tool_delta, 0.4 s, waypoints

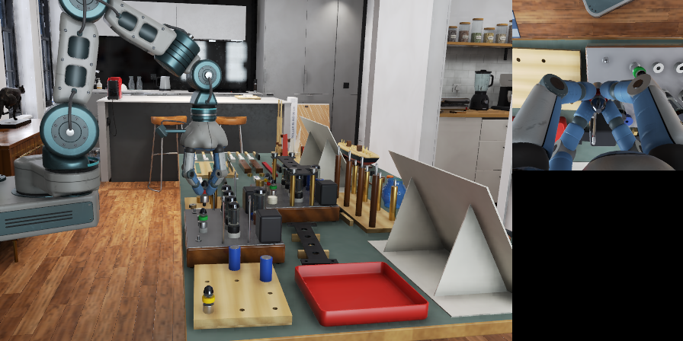R -117 274 1081, 1 100 -1, 58 1 81, 16, tips 0 -16 156, 17 0 157, 0 19 157, -17 0 157. Base. Camera 470, 0 21 98, 100 -2 0

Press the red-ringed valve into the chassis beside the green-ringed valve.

R569570506499501499486t500529479i455500461m500456463r545500461 B500500500
